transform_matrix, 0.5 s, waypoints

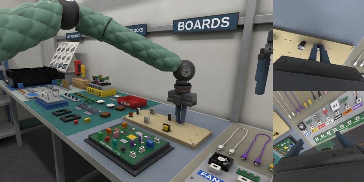R 740 8 231, 0 0 -100, 0 -100 0, 110. L 835 392 22, 0 -1 -100, 28 -96 1, 12. Camera 332 -116 308, 48 85 -23, 87 -49 1
right matrix: 1.000 0.000 -0.002 0.740 0.000 -1.000 -0.002 0.008 -0.002 0.002 -1.000 0.231; gripper: 0.110
left matrix: 0.959 0.284 0.000 0.835 0.284 -0.959 -0.006 0.392 -0.002 0.006 -1.000 0.022; gripper: 0.012

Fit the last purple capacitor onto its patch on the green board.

right matrix: 1.000 0.000 -0.003 0.740 0.000 -1.000 -0.003 0.008 -0.003 0.003 -1.000 0.231
left matrix: 0.971 0.237 0.000 0.832 0.237 -0.971 0.001 0.392 0.001 -0.001 -1.000 0.047; gripper: 0.000
